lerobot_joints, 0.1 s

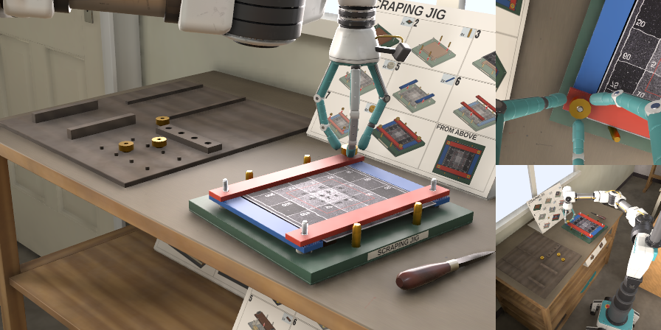R joints 79 58 -79 80 83 -90 -126, 625 -475 63, 0 0 -100, -85 53 0, 34, tips 0 -24 199, 20 12 199, -20 11 199. Torso joints 370. Base. Camera -529 -984 508, 80 49 -36, 52 -85 0
{"j1.pos": 79.4, "j2.pos": 57.8, "j3.pos": -79.1, "j4.pos": 80.4, "j5.pos": 83.3, "j6.pos": -89.6, "j7.pos": -126.3, "grip.pos": 19, "thumb_x.pos": 0.0, "thumb_y.pos": -23.7, "thumb_z.pos": 199.2, "index_x.pos": 19.9, "index_y.pos": 11.9, "index_z.pos": 199.4, "middle_x.pos": -19.9, "middle_y.pos": 11.5, "middle_z.pos": 199.0, "t1.pos": 370.2, "forward.pos": 0.0, "left.pos": 0.0, "turn_left.pos": 0.0}

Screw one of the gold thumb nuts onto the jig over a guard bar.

{"j1.pos": 79.4, "j2.pos": 57.9, "j3.pos": -79.1, "j4.pos": 80.5, "j5.pos": 83.2, "j6.pos": -89.7, "j7.pos": -158.2, "grip.pos": 19, "thumb_x.pos": 0.0, "thumb_y.pos": -23.7, "thumb_z.pos": 199.1, "index_x.pos": 19.7, "index_y.pos": 11.9, "index_z.pos": 199.3, "middle_x.pos": -19.1, "middle_y.pos": 11.5, "middle_z.pos": 199.0, "t1.pos": 370.2, "forward.pos": 0.0, "left.pos": -0.2, "turn_left.pos": 0.0}
